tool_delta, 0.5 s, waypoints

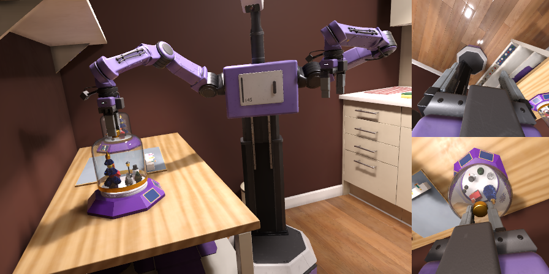R -343 199 996, -2 100 0, -1 0 -100, 33. L 464 156 1104, 0 100 0, -78 0 -63, 94. Base. Camera 459, -3 24 97, 99 10 0

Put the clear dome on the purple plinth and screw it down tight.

R500500508500500500467 L500499500 B500500500
